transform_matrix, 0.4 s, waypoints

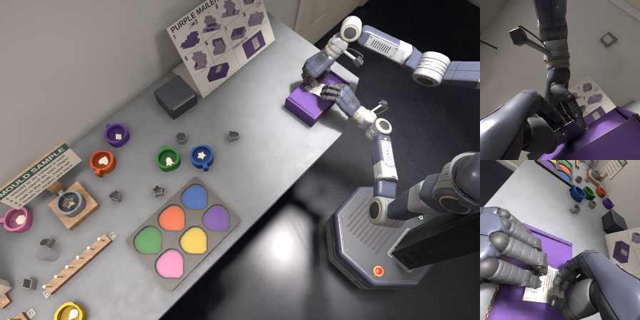R 623 3 81, -3 -10 -99, 31 94 -11, 14, tips 15 32 124, 21 61 125, 4 61 125, -13 63 121, -28 64 109. L 569 8 91, 88 5 -47, -47 -3 -88, 0, tips 15 -42 124, 21 -52 125, 4 -54 125, -13 -49 120, -28 -50 109. Base. Camera 267 780 1183, 28 -29 -92, -71 -70 1
right matrix: -0.949 0.315 -0.031 0.623 0.316 0.943 -0.105 0.003 -0.004 -0.109 -0.994 0.081; gripper: 0.014; thumb: 0.015 0.032 0.124; index: 0.021 0.061 0.125; middle: 0.004 0.061 0.125; ring: -0.013 0.063 0.121; little: -0.028 0.064 0.109
left matrix: 0.057 -0.468 0.882 0.569 -0.998 -0.028 0.049 0.008 0.002 -0.883 -0.469 0.091; gripper: 0.000; thumb: 0.015 -0.042 0.124; index: 0.021 -0.052 0.125; middle: 0.004 -0.054 0.125; ring: -0.013 -0.049 0.120; little: -0.028 -0.050 0.109
base: 0.000 0.000 0.000

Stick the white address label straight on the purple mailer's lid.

right matrix: -0.948 0.316 -0.031 0.622 0.317 0.943 -0.105 0.000 -0.004 -0.110 -0.994 0.075; gripper: 0.015; index: 0.021 0.062 0.125; middle: 0.004 0.063 0.126
left thumb: 0.016 -0.052 0.121; index: 0.020 -0.043 0.122; middle: 0.005 -0.051 0.123; ring: -0.013 -0.049 0.121
